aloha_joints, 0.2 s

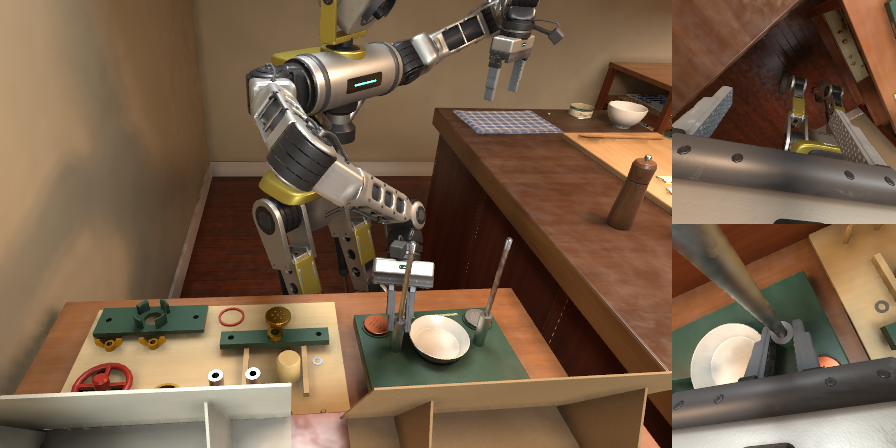R joints 91 33 -128 110 -134 86 -38, 451 -252 92, 42 -52 -74, -77 -64 0, 20. L joints 137 63 -102 119 -57 106 -122, 318 256 411, 0 0 -100, 0 -100 0, 110. Torso joints 431. Base. Camera 775 -802 703, -57 63 -54, 72 69 5
[2.384, 1.105, -1.787, 2.072, -1.001, 1.844, -2.133, 1.00, 1.594, 0.576, -2.239, 1.925, -2.332, 1.504, -0.655, 0.18, 0.431, 0.000, 0.000, 0.000]

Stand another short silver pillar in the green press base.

[2.384, 1.105, -1.787, 2.071, -1.001, 1.843, -2.133, 1.00, 1.594, 0.577, -2.239, 1.924, -2.331, 1.502, -0.658, 0.13, 0.431, 0.000, 0.000, 0.000]
